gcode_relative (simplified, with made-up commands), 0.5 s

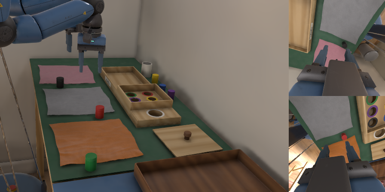R 383 -79 173, 0 0 -100, 99 -17 0, 55. L 369 157 180, 0 0 -100, -98 -21 0, 57. Base. Camera 163 -1177 563, 34 85 -39, 94 -33 11

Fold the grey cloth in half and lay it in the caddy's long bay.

T1 G91 G1 X-22.9 Y14.6 Z0.9 A-0.1 B-0.2 C9.8 S50.1
T2 G91 G1 X-15.0 Y-17.3 Z-5.0 A0.3 B-0.1 C-9.3 S52.9
